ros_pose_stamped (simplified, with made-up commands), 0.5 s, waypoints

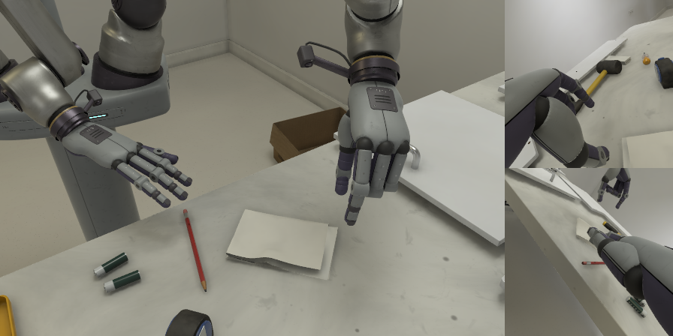R 416 183 758, 17 21 -96, 62 74 27, 33, tips 61 115 82, 34 159 105, 6 169 111, -22 161 106. L 614 478 860, 21 -21 -95, -97 10 -24, 36, tips 17 -11 137, 26 -91 138, 5 -36 99, -11 -31 88. Camera 1000 293 1222, -79 12 -60, 18 98 -4
right_pose: {position: {x: 0.4163, y: 0.1833, z: 0.7577}, orientation: {x: 0.337, y: 0.932, z: 0.127, w: 0.047}}
right_gripper: {position: 0.0330}
right_thumb: {thumb_x: 0.0608, thumb_y: 0.1146, thumb_z: 0.0815}
right_index: {index_x: 0.0335, index_y: 0.1589, index_z: 0.1050}
right_middle: {middle_x: 0.0055, middle_y: 0.1693, middle_z: 0.1109}
right_ring: {ring_x: -0.0223, ring_y: 0.1607, ring_z: 0.1057}
left_pose: {position: {x: 0.6139, y: 0.4782, z: 0.8604}, orientation: {x: -0.654, y: 0.742, z: -0.151, w: 0.009}}
left_gripper: {position: 0.0360}
left_thumb: {thumb_x: 0.0169, thumb_y: -0.0112, thumb_z: 0.1365}
left_index: {index_x: 0.0261, index_y: -0.0910, index_z: 0.1380}
left_middle: {middle_x: 0.0055, middle_y: -0.0364, middle_z: 0.0986}
left_ring: {ring_x: -0.0109, ring_y: -0.0307, ring_z: 0.0880}

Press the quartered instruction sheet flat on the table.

right_pose: {position: {x: 0.4128, y: 0.1386, z: 0.8090}, orientation: {x: 0.346, y: 0.933, z: 0.092, w: 0.042}}
right_gripper: {position: 0.0335}
right_thumb: {thumb_x: 0.0608, thumb_y: 0.1146, thumb_z: 0.0814}
right_index: {index_x: 0.0334, index_y: 0.1589, index_z: 0.1050}
right_middle: {middle_x: 0.0055, middle_y: 0.1714, middle_z: 0.1098}
right_ring: {ring_x: -0.0224, ring_y: 0.1610, ring_z: 0.1053}
left_pose: {position: {x: 0.5887, y: 0.5122, z: 0.9050}, orientation: {x: -0.673, y: 0.723, z: -0.152, w: 0.040}}
left_gripper: {position: 0.0458}
left_thumb: {thumb_x: 0.0160, thumb_y: -0.0054, thumb_z: 0.1366}
left_index: {index_x: 0.0265, index_y: -0.0959, index_z: 0.1380}
left_middle: {middle_x: 0.0055, middle_y: -0.0363, middle_z: 0.0983}
left_ring: {ring_x: -0.0109, ring_y: -0.0307, ring_z: 0.0882}
